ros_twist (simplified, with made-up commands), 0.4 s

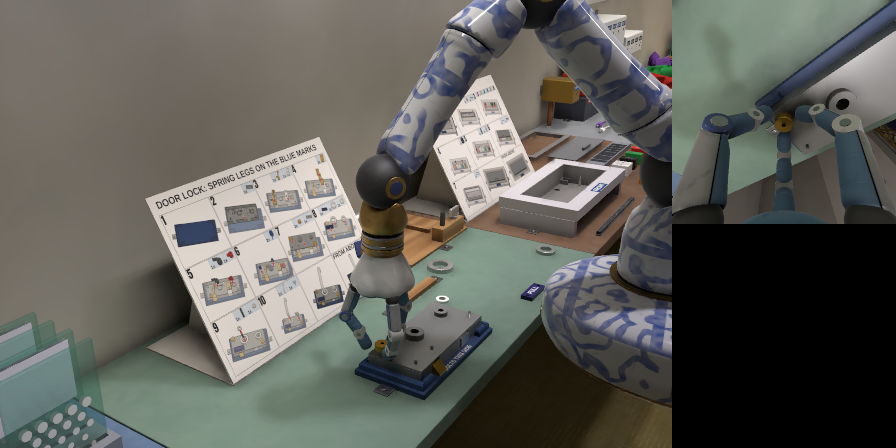R 427 238 871, 0 0 -100, -97 -23 0, 30, tips 0 -23 146, 20 12 146, -20 12 146. Base. Camera 71 1113 1426, 41 -84 -36, -90 -43 -2

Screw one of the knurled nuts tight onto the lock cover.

twist: {linear: {x: 0.000, y: 0.000, z: 0.000}, angular: {x: 0.00, y: 0.00, z: 0.00}}
gripper: {position: 0.021}
thumb: {thumb_x: 0.000, thumb_y: 0.013, thumb_z: 0.000}
index: {index_x: -0.008, index_y: -0.005, index_z: 0.000}
middle: {middle_x: 0.010, middle_y: -0.008, middle_z: 0.000}
cmd_vel: {linear: {x: 0.000, y: 0.000}, angular: {z: 0.000}}
